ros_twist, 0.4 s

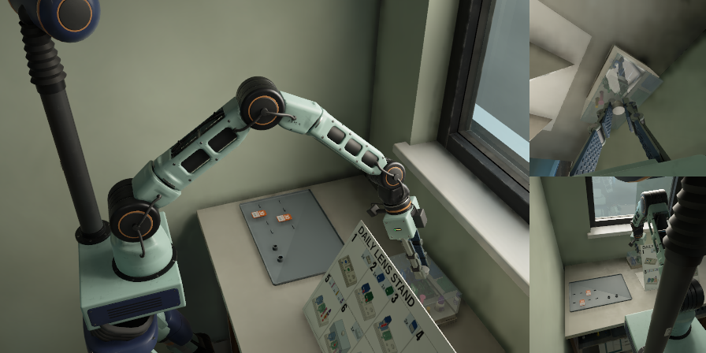R 684 -141 125, 29 -27 -92, 68 74 0, 25. Base. Camera 63 -978 1110, 22 79 -58, 96 -29 -4

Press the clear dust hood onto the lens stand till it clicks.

twist: {linear: {x: 0.001, y: 0.000, z: -0.017}, angular: {x: 0.00, y: 0.00, z: 0.00}}
gripper: {position: 0.015}
cmd_vel: {linear: {x: 0.000, y: 0.000}, angular: {z: 0.000}}
